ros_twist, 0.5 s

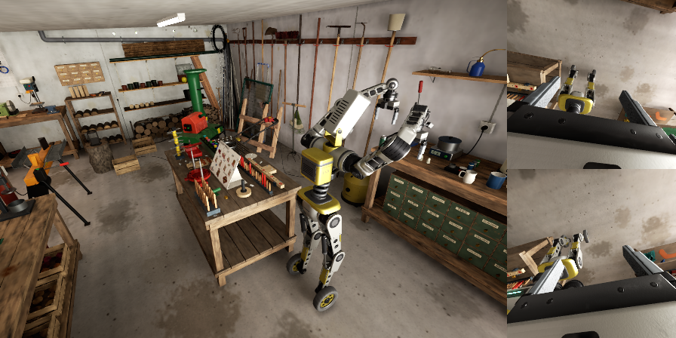R 235 -327 1317, 0 0 -100, 0 -100 0, 110. L 400 -44 1383, 0 0 -100, 0 -100 0, 110. Base. Camera -942 -1000 1878, 37 80 -48, 90 -44 -5

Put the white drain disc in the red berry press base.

right_twist: {linear: {x: 0.000, y: 0.001, z: 0.000}, angular: {x: 0.00, y: 0.00, z: 0.00}}
right_gripper: {position: 0.110}
left_twist: {linear: {x: 0.000, y: 0.000, z: 0.000}, angular: {x: 0.00, y: 0.00, z: 0.00}}
left_gripper: {position: 0.110}
cmd_vel: {linear: {x: 0.106, y: 0.005}, angular: {z: 0.194}}
